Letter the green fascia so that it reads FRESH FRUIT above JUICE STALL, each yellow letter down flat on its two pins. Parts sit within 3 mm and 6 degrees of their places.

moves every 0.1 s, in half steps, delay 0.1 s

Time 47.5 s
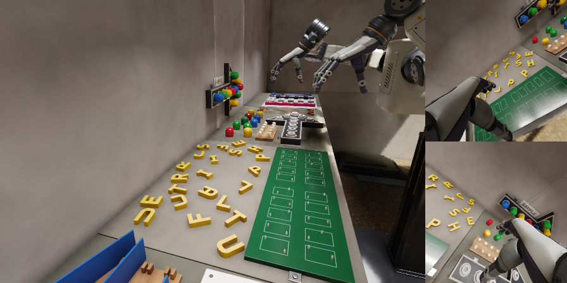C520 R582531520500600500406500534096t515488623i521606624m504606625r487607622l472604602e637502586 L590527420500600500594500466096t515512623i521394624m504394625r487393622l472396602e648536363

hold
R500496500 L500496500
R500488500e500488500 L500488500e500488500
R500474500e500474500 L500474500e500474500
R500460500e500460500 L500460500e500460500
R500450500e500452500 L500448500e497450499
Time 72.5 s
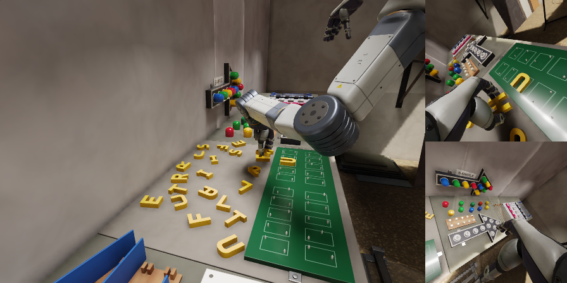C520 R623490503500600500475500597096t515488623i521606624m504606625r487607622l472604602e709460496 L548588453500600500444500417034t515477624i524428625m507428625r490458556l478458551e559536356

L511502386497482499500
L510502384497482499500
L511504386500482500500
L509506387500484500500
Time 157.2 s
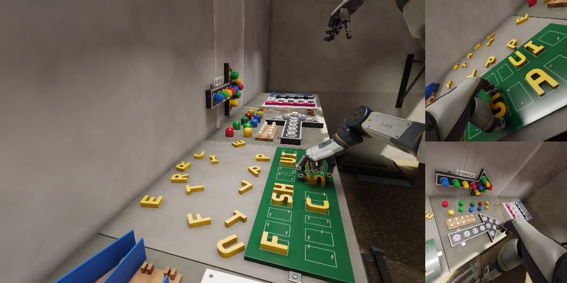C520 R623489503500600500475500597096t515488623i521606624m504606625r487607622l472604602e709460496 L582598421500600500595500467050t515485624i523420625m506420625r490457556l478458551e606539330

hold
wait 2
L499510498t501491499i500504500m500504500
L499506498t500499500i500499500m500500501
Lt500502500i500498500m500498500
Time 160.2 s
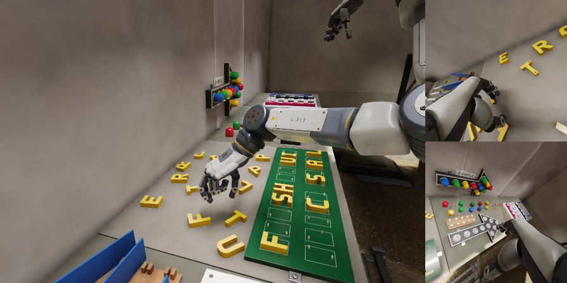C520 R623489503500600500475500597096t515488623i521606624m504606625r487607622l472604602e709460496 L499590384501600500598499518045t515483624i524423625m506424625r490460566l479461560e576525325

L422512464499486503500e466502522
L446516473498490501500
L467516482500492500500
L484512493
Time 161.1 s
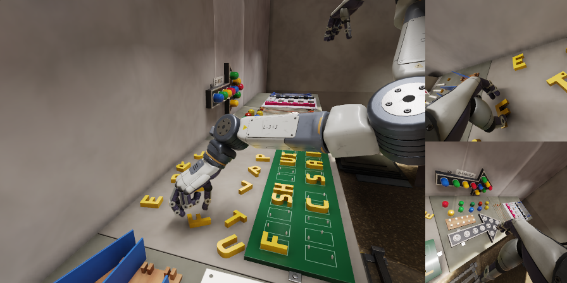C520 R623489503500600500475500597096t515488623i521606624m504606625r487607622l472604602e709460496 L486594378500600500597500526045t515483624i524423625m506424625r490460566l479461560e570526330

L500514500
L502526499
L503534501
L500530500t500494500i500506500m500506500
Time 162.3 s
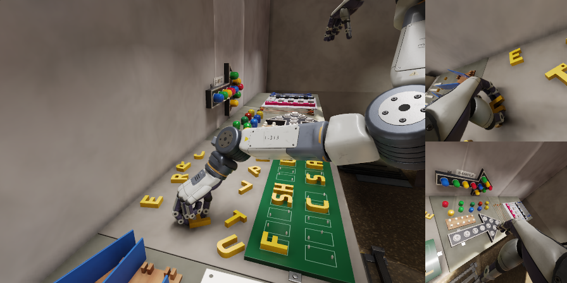C520 R623489503500600500475500597096t515488623i521606624m504606625r487607622l472604602e709460496 L486601378499600500597501525028t515474624i523431625m507431624r490460563l479461557e571529332

L500500500l500500498
L500490500t501485496r500500497l500500498
L503478501
L509456508500502500500r500499497l500499498
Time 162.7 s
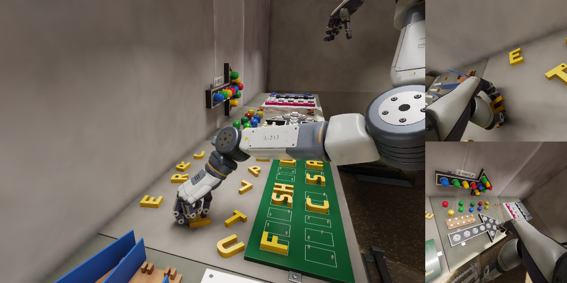C520 R623489503500600500475500597096t515488623i521606624m504606625r487607622l472604602e709460496 L486600378499600500597501525028t515475624i523432625m507432625r490460560l479460554e571528331

L525444520500506500500e502476476
L556448542502514499500r500499498l500499498
L583466561502520499500
L599484572502524499500
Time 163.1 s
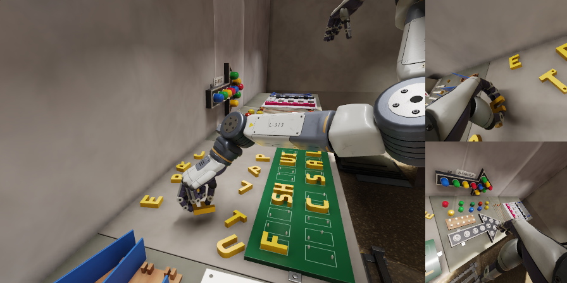C520 R623489503500600500475500597096t515488623i521606624m504606625r487607622l472604602e709460496 L493590383499600500598500519028t515475624i523432625m507432625r490459557l478459552e574525327

L602494578500526500500r500499499l500499499e526506492
L602498578502526499500e519506496
L602500578502526499500e516510500
L605500578501526497500r499499499e516516504
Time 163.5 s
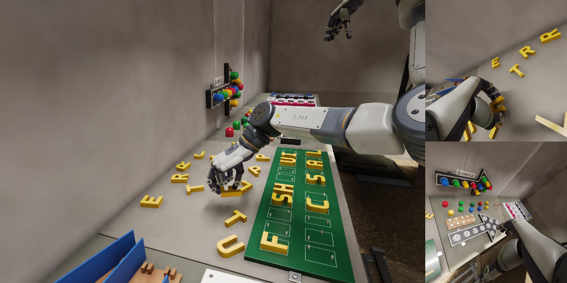C520 R623489503500600500475500597096t515488623i521606624m504606625r487607622l472604602e709460496 L513589398499600501600501503028t515475624i523432625m507432625r490458556l478458551e579527326

L605500578501526497500e513520511
L602498578502526499500e509520516
L602500578502526499500e509526520
L602502578502526499500e509530527
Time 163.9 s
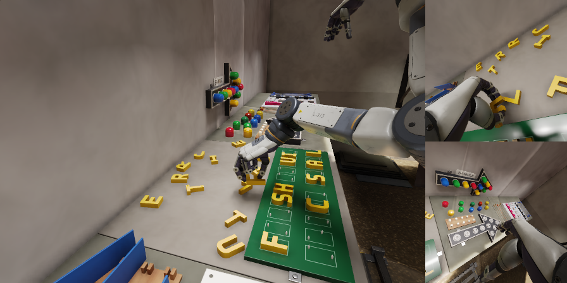C520 R623489503500600500475500597096t515488623i521606624m504606625r487607622l472604602e709460496 L535589414500600501599500483028t515475624i523432625m507432625r490458556l478458551e581531329

L601504576501526497500e507534533
L590508568502522499500e507532533
L577512558502520499500
L552520539502514499500
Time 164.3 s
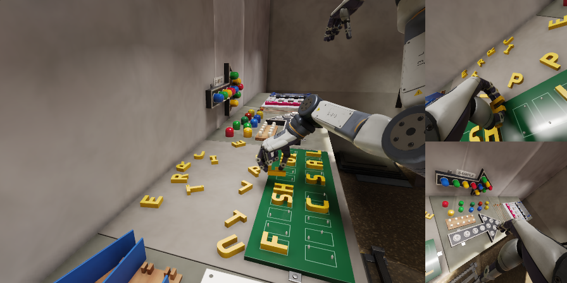C520 R623489503500600500475500597096t515488623i521606624m504606625r487607622l472604602e709460496 L551590426500600502595500470028t515475624i523432625m507432625r490458556l478458551e583538335

L532522523
L515516510499504498500
hold
hold
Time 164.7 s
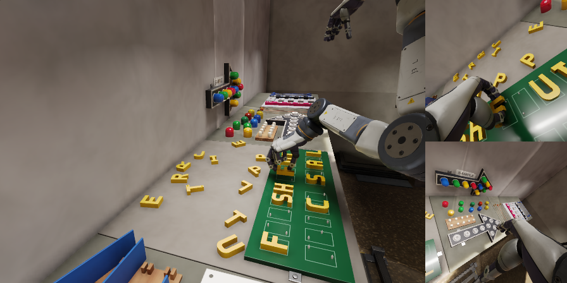C520 R623489503500600500475500597096t515488623i521606624m504606625r487607622l472604602e709460496 L557593430501600502594500465028t515475624i523432625m507432625r490458556l478458551e584540337

hold
L499506498
L499512498501502502500
L499516498
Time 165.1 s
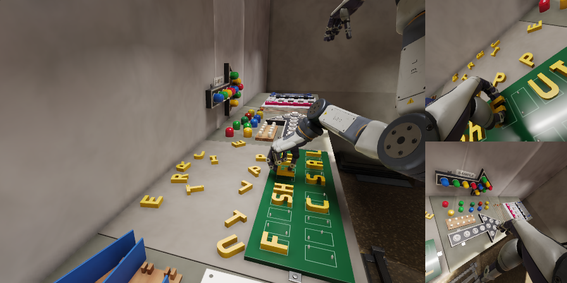C520 R623489503500600500475500597096t515488623i521606624m504606625r487607622l472604602e709460496 L557594430501600502593500465028t515475624i523432625m507432625r490458556l478458551e584540337

L499514498
L500512500
L500510500
L500510500
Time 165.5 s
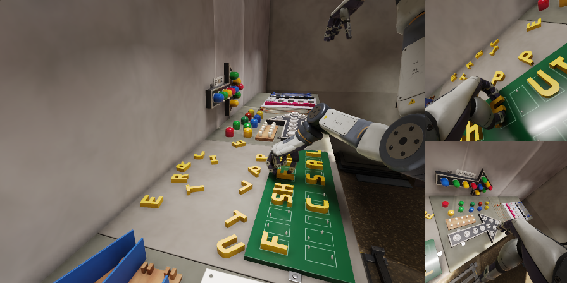C520 R623489503500600500475500597096t515488623i521606624m504606625r487607622l472604602e709460496 L557597430501600502593500464028t515475624i523432625m507432625r490458556l478458551e585540337

L500512500
L500516500
L500516500
Lt500484496i500507499m499507498r500499500
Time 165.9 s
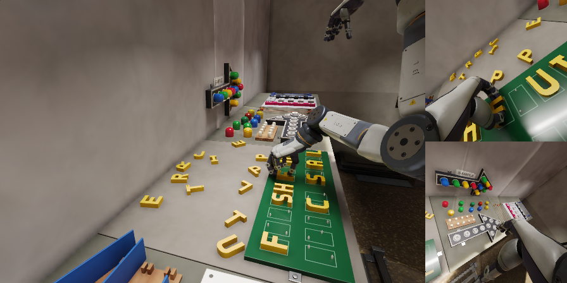C520 R623489502500600500475500597096t515488623i521606624m504606625r487607622l472604602e709460496 L557598430500600502593501464028t515475624i523432625m507432624r490458556l478458551e585540337

hold
hold
L499508498t500488498i500505499m500505499
L499506498t500496500i500502500m500502500
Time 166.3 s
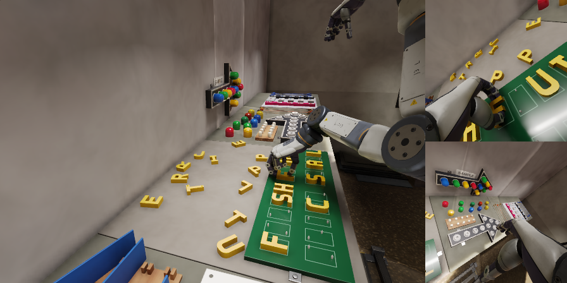C520 R623489503500600500475500597096t515488623i521606624m504606625r487607622l472604602e709460496 L557598430500600502593501464028t515475624i524432625m506432625r490457556l478458551e585540337

L499504498t500501500i500499500m500499500
Lt500503500i500496500m500497500
L500502500t500503500i500496500m500496500
L500496500
L500486500t500502500i500498500
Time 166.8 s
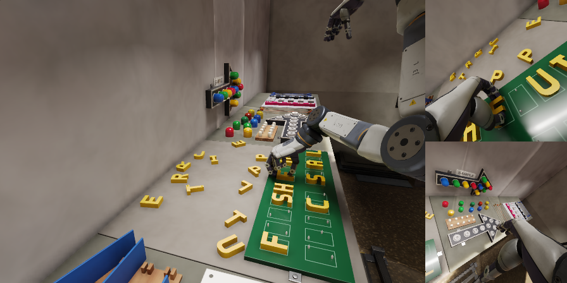C520 R623489503500600500475500597096t515488623i521606624m504606625r487607622l472604602e709460496 L557598430501600502593500464034t515478624i524429625m506429625r490457556l478458551e585540337

L497474499t500499500i499500500m500501500r500501502l500501501e486490496
L485460495501500502500t500499500m500501500r500500504l501502505
L466450489502498503500i500501500m500500501r500501504l500501503
L433458479502496508500m500499500r500503504l501501506
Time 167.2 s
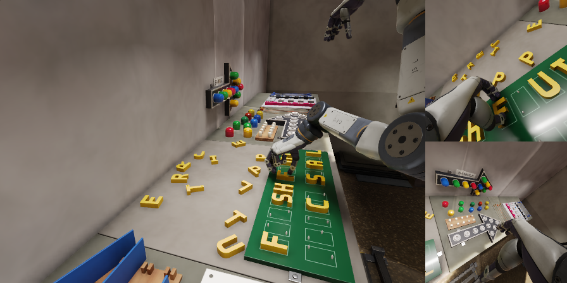C520 R623489503500600500475500597096t515488623i521606624m504606625r487607622l472604602e709460496 L554591429499600503593501464035t515478624i523428625m506429625r490458559l478460554e582538335

L403472470503494510500i501500500m500499500r500502504l501501504
L384488463502494512500t500501500r500502504e466462476
L380496463503494514500r500500502l500500502e468464479
L380500463504494516500r500500502l500500501e470470485
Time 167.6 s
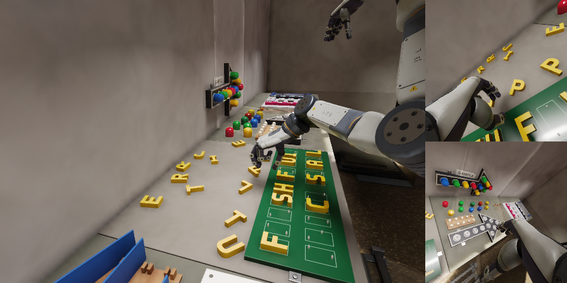C520 R623489503500600500475500597096t515488623i521606624m504606625r487607622l472604602e709460496 L537587424493600504594508468035t515478624i524428625m506428625r490460564l479461558e576531331

L381500464504494516500r500500502e476478491
L382500463503494514500r500500502e479482496
L382498463503492514500e478484501
L381500462503492514500e478488506
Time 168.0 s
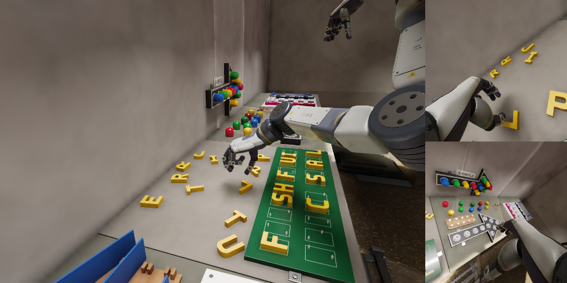C520 R623489503500600500475500597096t515488623i521606624m504606625r487607622l472604602e709460496 L514587418484598507594517472036t515479624i524428625m506428625r490460566l479461559e571527330

L381500462502492515500e475492509
L382500463502494515500e474496515
L382500463502494515500e472498520
L381500464504494516500e473500525
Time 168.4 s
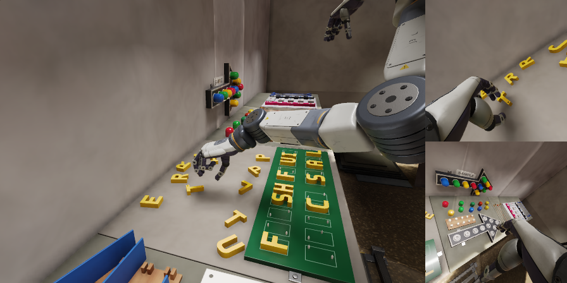C520 R623489503500600500475500597096t515488623i521606624m504606625r487607622l472604602e709460496 L490587411475596507593526476036t515479624i524428625m506428625r490460566l479461559e566525332

L381500464504492516500e469502531
L381504464502492515500
L385508464502492515500
L397512469501494513500
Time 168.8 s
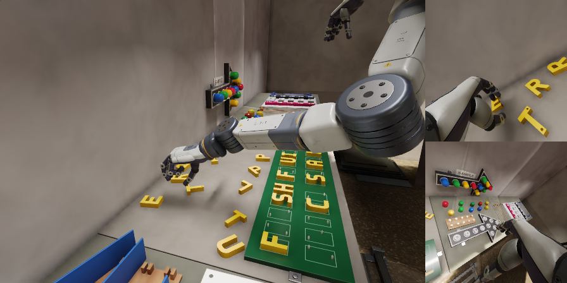C520 R623489503500600500475500597096t515488623i521606624m504606625r487607622l472604602e709460496 L467588404465593508592536481036t515479624i524428625m506428625r490460566l479461559e560526339

L416516474501496511500
L442522483500498509500
L466526489
L486524496499498503500
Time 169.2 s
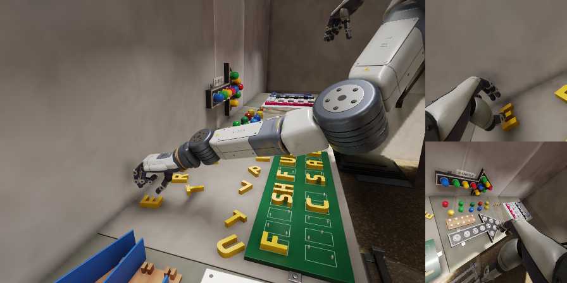C520 R623489503500600500475500597096t515488623i521606624m504606625r487607622l472604602e709460496 L452591400459591508589542484036t515479624i524428625m506428625r490460566l479461559e557529348

L496520500
L500520500
L503520501
L505514497
